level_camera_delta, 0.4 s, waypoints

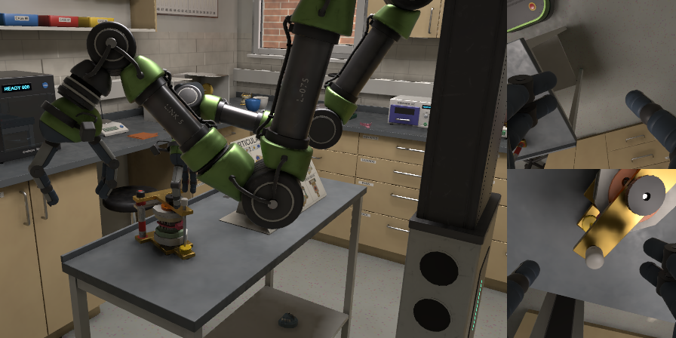R -172 408 1106, 0 100 2, 14 -2 99, 90, tips 0 -56 146, 12 53 148, -12 51 148. L -280 257 697, 0 100 0, -84 0 -54, 60, tips 0 39 145, 12 -38 146, -12 -38 147. Base. Camera 590, 1 29 96, 100 -2 0

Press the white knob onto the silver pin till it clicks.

R483461497500500500509t500497499i500506499m500508498 L501500499500500500501t500500500i500500500m500500500 B500500500
